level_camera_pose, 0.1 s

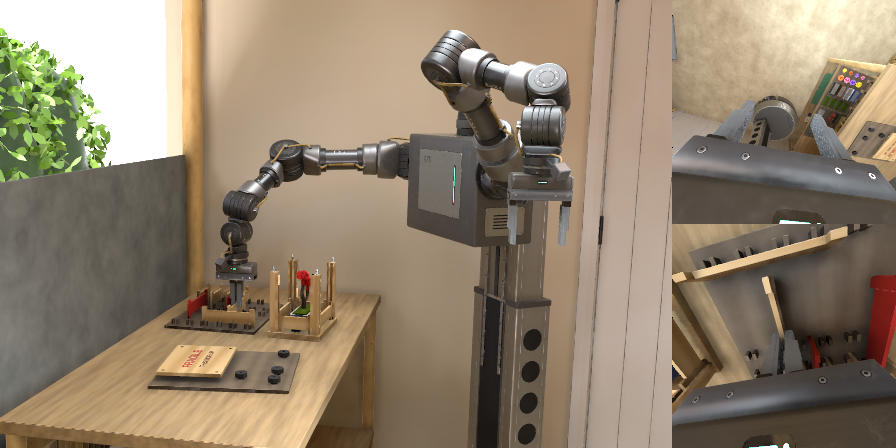R -276 567 2164, 0 100 0, -98 0 18, 5. L 380 235 1419, 1 100 0, -100 1 7, 80. Base. Camera 618, 0 15 99, 100 -2 0
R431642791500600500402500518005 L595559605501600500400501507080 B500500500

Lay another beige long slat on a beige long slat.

R431634791500600500402500518000 L595559605500600500400500507080
